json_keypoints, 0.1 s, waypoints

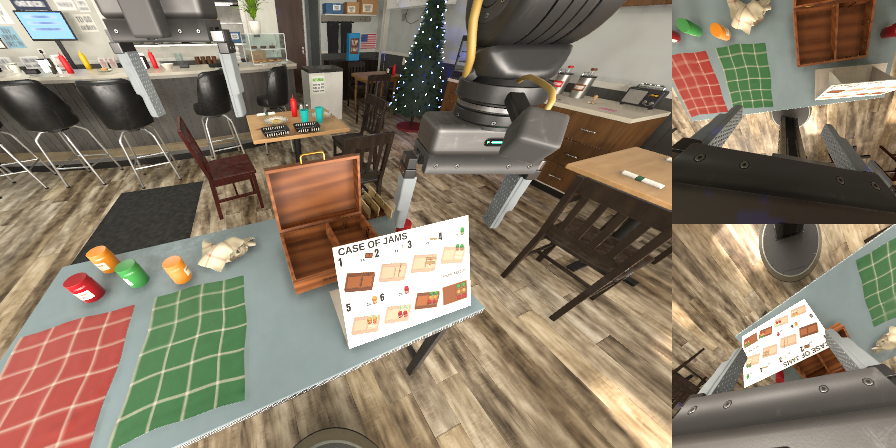R 359 -144 497, 0 0 -100, 0 100 0, 110. L 488 199 596, 0 0 -100, 0 -100 0, 110. Base. Head 0 41. Camera 134 0 682, 75 0 -66, 0 -100 0
{"right": {"points": [359.0, -143.8, 617.3, 358.8, -208.6, 497.2, 358.9, -78.6, 497.4]}, "left": {"points": [488.3, 199.4, 715.8, 488.3, 134.4, 595.8, 488.3, 264.4, 595.8]}, "base": [0.0, 0.0, 0.000], "head": [-0.001, 0.720]}

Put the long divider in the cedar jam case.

{"right": {"points": [358.9, -143.9, 617.4, 358.8, -208.6, 497.3, 358.9, -78.7, 497.5]}, "left": {"points": [488.1, 200.1, 715.5, 488.1, 135.1, 595.5, 488.1, 265.1, 595.5]}, "base": [4.9, -0.1, -0.023], "head": [0.006, 0.721]}
